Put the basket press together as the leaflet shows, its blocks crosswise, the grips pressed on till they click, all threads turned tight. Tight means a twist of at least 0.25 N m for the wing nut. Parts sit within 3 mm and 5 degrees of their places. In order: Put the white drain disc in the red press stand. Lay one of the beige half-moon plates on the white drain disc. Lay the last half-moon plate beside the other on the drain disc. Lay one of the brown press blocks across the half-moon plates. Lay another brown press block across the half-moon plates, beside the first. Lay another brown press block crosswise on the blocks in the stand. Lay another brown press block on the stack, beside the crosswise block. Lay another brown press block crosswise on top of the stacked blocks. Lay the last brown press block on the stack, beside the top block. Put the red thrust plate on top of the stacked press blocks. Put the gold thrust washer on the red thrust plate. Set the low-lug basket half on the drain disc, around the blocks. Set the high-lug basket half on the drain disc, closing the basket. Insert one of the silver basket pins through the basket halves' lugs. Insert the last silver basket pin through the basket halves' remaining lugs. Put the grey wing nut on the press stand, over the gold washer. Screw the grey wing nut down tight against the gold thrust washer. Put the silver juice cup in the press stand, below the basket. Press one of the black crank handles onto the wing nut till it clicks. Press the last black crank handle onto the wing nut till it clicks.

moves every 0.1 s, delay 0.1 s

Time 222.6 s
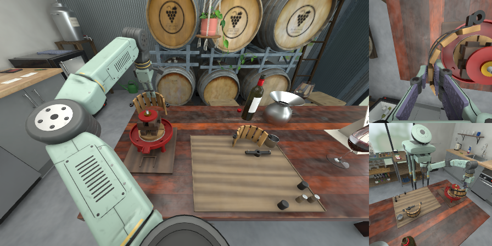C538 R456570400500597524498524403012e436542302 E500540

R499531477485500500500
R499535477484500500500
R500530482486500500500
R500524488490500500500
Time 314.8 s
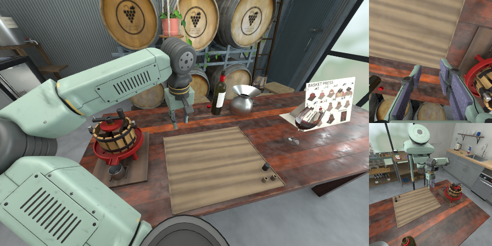C538 R498576347499598519409507460036e427538285 E500540

R560522490500495494500e523512543
R560522490498495495500e528509543
R560522489497495495500e534511545
R559521489497495496500e538512544
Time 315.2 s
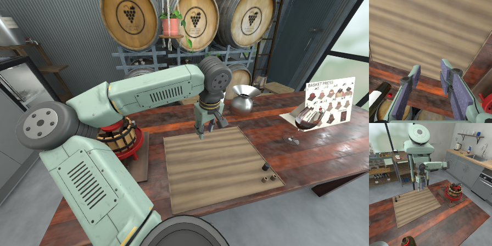C538 R523585343504598519413513453039e437542302 E500540

R560522489496495496500e543508540
R558522490495495498500
R559521490495495499500e553508535
R559521489495495499500e556516534
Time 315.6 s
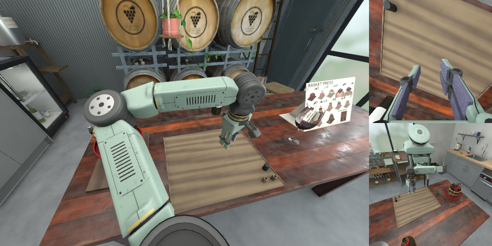C538 R549595339507599514417513446039e455544320 E500540

R560523489494495500500e559515529
R558522490494494502500e561508521
R557520490495494503500
R552519491496495502500
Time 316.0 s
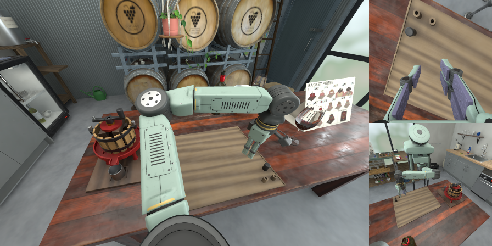C538 R574604334504600506422507438039e481549332 E500540

R544516493497496502500
R531511495498497501500
R521508497499498501500
R510504499
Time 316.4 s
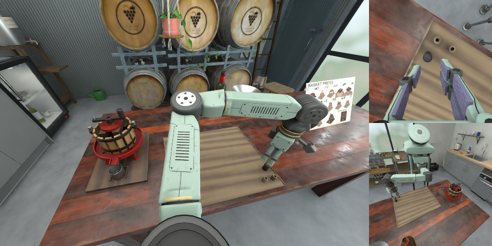C538 R593611331500600500426500433039e502552335 E500540

hold
R500500501500500499500
hold
hold
